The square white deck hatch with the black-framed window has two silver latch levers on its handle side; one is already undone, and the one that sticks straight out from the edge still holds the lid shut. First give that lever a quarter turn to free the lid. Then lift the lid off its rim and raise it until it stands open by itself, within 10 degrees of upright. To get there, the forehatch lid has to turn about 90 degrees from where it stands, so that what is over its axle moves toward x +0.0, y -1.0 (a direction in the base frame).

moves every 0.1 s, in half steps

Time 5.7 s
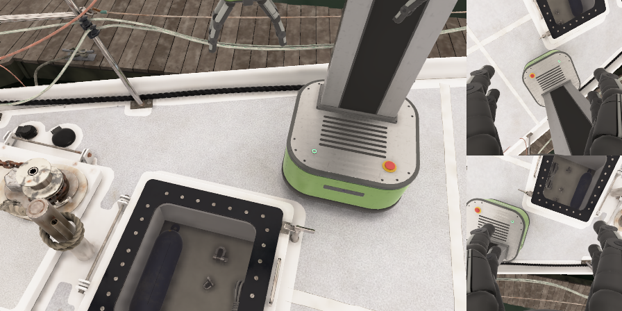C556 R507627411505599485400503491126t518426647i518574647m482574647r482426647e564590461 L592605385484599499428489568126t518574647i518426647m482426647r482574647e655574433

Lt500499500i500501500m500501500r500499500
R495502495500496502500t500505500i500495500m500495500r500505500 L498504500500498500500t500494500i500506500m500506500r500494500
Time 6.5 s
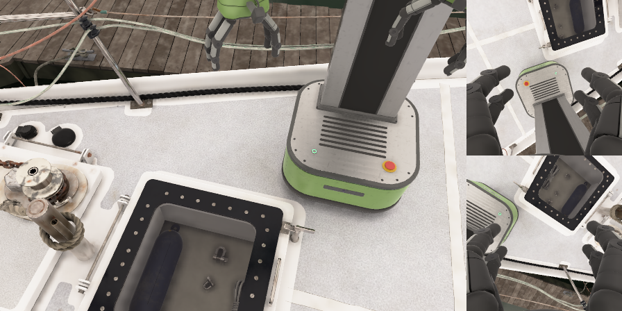C556 R505629401500599488407495463114t518435647i518564647m482564647r482436647e559591458 L586613383480597491416488554092t518556647i518448647m482448647r482552647e655581432

R523496466501464515500t500503500i500496500m500496500r500504500 L482528499494472509500t500493500i500511500m500511500r500489500
R527492465501466515500t500503500i500496500m500496500 L480528498494472509500t500492500i500511500m500511500r500489500
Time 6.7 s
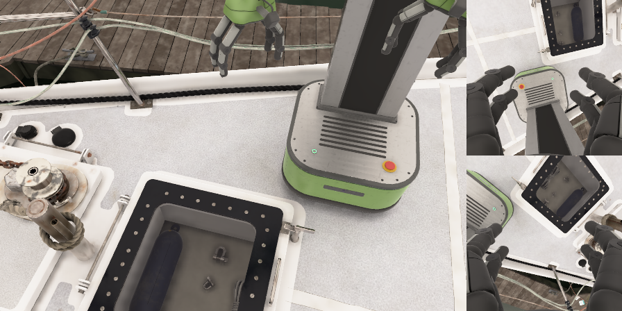C556 R507629397496599489413491451109t518437647i518561647m482561647r482438647e559591458 L584616382478597486412486545081t518552647i518455647m482455647r482545647e655584432

R534490464501466515500t500503500i500496500m500496500r500503500 L478528496494468511500t500491500i500512500m500512500r500488500
R540488463501466515500t500503500i500496500m500496500r500504500 L478530496496466511500t500491500i500512500m500512500r500488500
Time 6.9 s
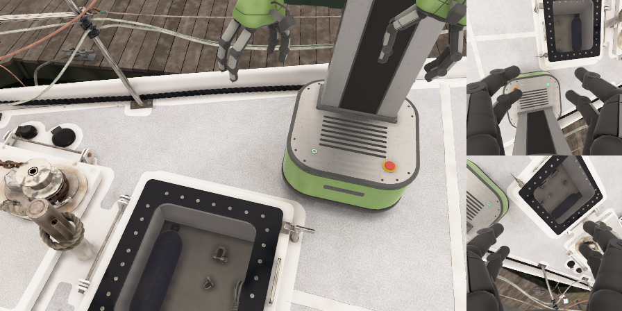C556 R511628393492599489421487441105t518439647i518559647m482559647r482440647e559591459 L581619382476595482408484535069t518547647i518462647m482462647r482538647e656586433

R544488464503466515500t500503500i500496500m500496500 L478532496496466511500t500491500i500512500m500512500r500488500
R545486466504468513500t500503500i500496500m500496500r500504500 L476534495495466513500t500492500i500512500m500512500r500488500
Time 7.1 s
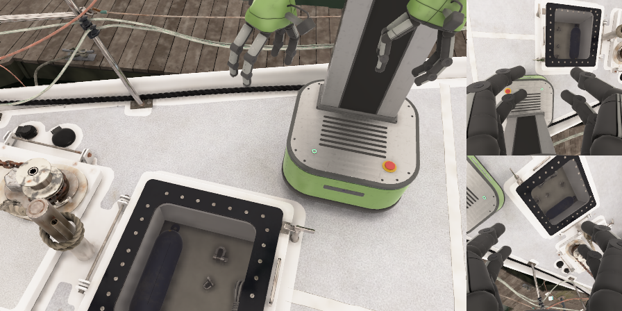C556 R515626389488599489429484431100t518441647i518557647m482557647r482442647e559591459 L579622381475594478405481524056t518541647i518469647m482469647r482531647e656588433

R545486466502470513500t500503500i500496500m500496500r500504500 L474534495497464514500t500490500i500506500m500506500r500494500
R545486470502472513500t500503500i500496500m500496500 L474534495497464514500t500488500i500506500m500506500r500494500
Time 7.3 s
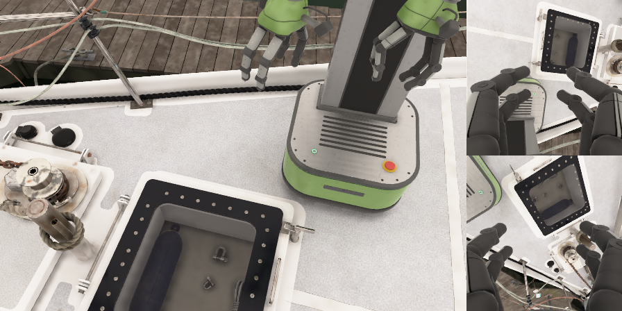C556 R520625386484598488437481424096t518443647i518555647m482555647r482445647e558590459 L576626380474593474404476512046t518535647i518473647m482473647r482527647e657590433

R544484472502472513500t500503500i500496500m500496500r500504500 L475534493497464514500t500488500
R543484476502472513500t500504500i500496500m500496500r500504500 L474536495499466516500t500497499i500507499m500507499r500493499
